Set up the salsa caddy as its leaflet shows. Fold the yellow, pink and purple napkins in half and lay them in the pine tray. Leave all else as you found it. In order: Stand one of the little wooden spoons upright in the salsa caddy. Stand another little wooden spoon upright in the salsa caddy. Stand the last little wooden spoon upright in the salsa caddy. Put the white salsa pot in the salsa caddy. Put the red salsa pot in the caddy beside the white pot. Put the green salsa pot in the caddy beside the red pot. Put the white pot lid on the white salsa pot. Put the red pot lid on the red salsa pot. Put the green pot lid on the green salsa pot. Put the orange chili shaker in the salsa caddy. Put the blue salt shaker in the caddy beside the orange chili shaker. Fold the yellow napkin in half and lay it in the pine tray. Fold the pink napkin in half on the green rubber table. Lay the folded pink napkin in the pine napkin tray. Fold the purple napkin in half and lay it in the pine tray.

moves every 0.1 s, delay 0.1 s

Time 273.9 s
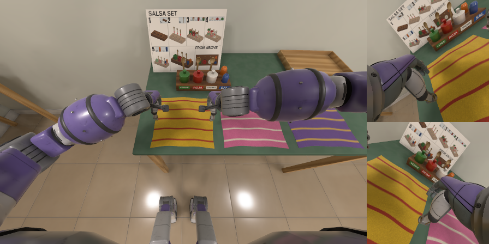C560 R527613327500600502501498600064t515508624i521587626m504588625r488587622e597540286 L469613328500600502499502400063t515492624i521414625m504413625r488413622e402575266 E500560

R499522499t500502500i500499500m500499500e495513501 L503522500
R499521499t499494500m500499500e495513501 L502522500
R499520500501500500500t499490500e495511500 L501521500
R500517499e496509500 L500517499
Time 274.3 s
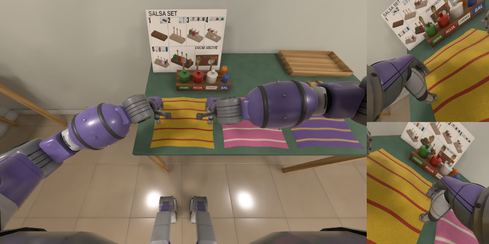C560 R527621326500600501501499600060t515511625i521585626m504586625r488587622e596543286 L470621327500600501499501400063t515492624i521414625m504414625r488413622e403577264 E500560

R500510500 L500510500
R500506500 L500507499500500501500
L500501500
R500500500
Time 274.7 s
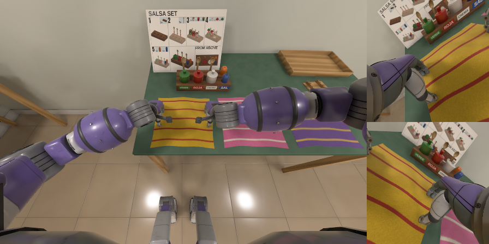C560 R527625327500600502501498600063t515508624i521585626m504586625r488587622e594546287 L470625327500600502498502400063t515492624i521414625m504414625r488413622e404579263 E500560

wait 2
R500501500 L500501500
R500503500 L500503500
R500504500 L500504500
R500503500 L500504500
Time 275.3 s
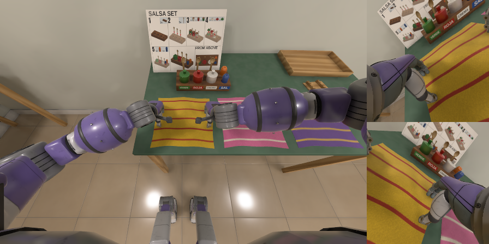C560 R527626327500600502501498600063t515507624i521585626m504586625r488587622e594547287 L470626327500600502498502400063t515492624i521414625m504414625r488413622e404579263 E500560

R500503500 L500503500
R500504500 L500504500
hold
Lt501499501
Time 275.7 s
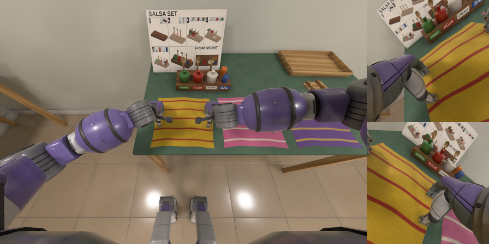C560 R527626327500600502501498600063t514507624i521585626m504586625r488587622e594547287 L470626328500600501498501400064t514493624i521414625m504414625r488413622e404579263 E500560

R501503500
Rt501501501
hold
L500503500501500500500
R500503499t501501500
Rr500498500
Rt501505500i500497500m500498500r500494500 Lt502499500
Rt501509500i500494500m500496500r500494500
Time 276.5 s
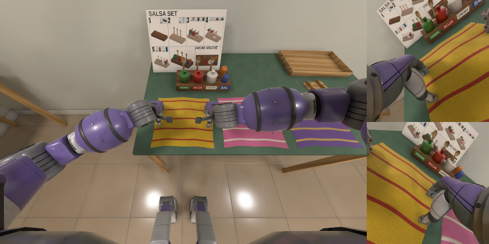C560 R527626327500600502501498600063t515508624i521585626m504586625r488586622e594547287 L470626328500600501498501400064t514493625i521414625m504414625r488413622e404579263 E500560

Rt501508500i500495500r500495500
Rt501506500r500496500
Rt501508500i500498500m500497500r500496500 Lt502497500i500503500m500503500r500503500
Rt502517498i500493499m500495499 Lt501495500i500505500m500505500r500505500
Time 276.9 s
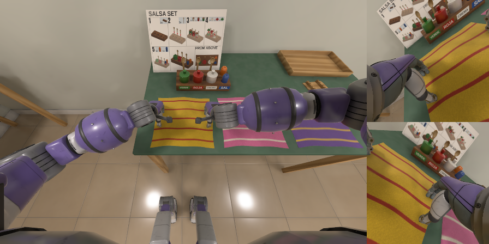C560 R527626327500600501501499600057t514509624i521580626m504583625r488580622e594547287 L470626328500600502498502400063t514493624i521414625m504414625r488413622e404579263 E500560

Rt502528496i500487498m500492499 Li500505500m500505500r500505500
R501502502t503532493i500486497m500491498r500497500 Lt501495500i500505500m500505500r500505500
Rt502527493i500487497m500490498r500493500 Lt501495500i500505500m500505500r500505500
R500502501t501516496i500489498m500490499r500491500 Li500505500m500505500r500505500
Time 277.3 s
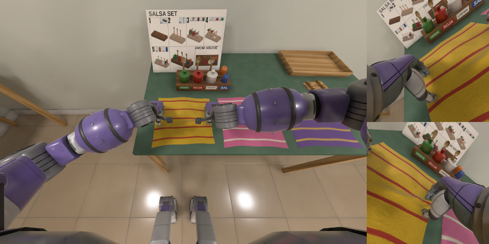C560 R527626327500600502501498600024t516532621i521568624m504574624r488576622e594547287 L470626328500600501498501400057t514492624i521420625m504419625r488419622e404579263 E500560

R500502500i500491498m500491499r500492500 L499503500i500505500m500505500r500505500
R500502500t501505499i499493499m500493500r500493500 Lt501499500i500505500m500505500r500505500
R500503500t501506498i499492498m500493499r500493500 Li500505500m500505500r500505500
R500503500t501507497i500491498m500494499r500494500 Li500505500m500505500r500505500
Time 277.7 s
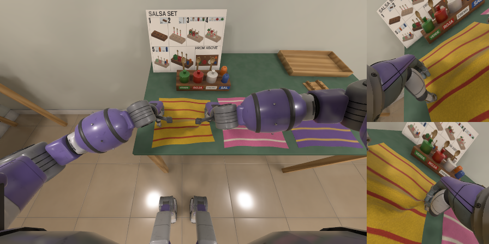C560 R527627327500600502501498600001t517546618i521559622m504564623r488566622e594547287 L470626328500600501498501400051t514492624i521426625m504426625r488425622e404579263 E500560

R500504499t501508497i500491498m500494499r500495500 Li500505500m500505500r500505500
Rt501509496i500490497m500495499 L500504500i500505500m500505500r500505500
R500503499t501511496i499489497m500495499r500497500 Li500505500m500505500r500505500
Rm500495499 Li500505500m500505500r500505500
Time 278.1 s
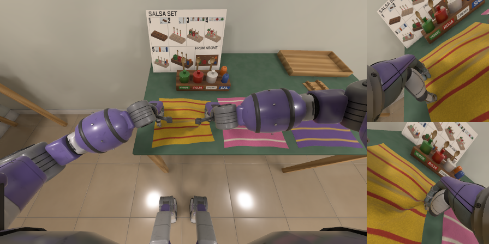C560 R527627327500600503501497600000t517545619i521557623m504559623r488559622e594548287 L470626328500600502498502400045t514493624i521433625m504432625r488432622e404579263 E500560

Rt501512495i500489496m500494499r500497500 Li500505500m500505500r500505500
Rt501513495i500488496r500497500 Li500506500m500505500r500505500
Rm501494498 Li500507499m500505500r500505500
Rt501514494i499487495r500498500 Li500502499m500505500r500505500
